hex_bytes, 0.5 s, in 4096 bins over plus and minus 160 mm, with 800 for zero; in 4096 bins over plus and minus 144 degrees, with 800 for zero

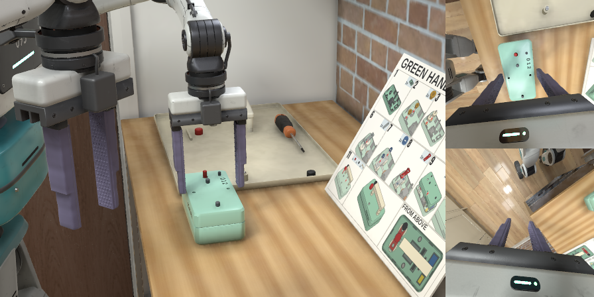R -163 338 711, 0 100 0, 57 0 82, 49. L -38 499 1135, 0 100 0, 98 0 19, 93. Base. Camera 574, -1 36 93, 100 3 0

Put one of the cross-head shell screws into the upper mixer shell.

8008008008008008009E2BEAAB76C68008008005DE800800800
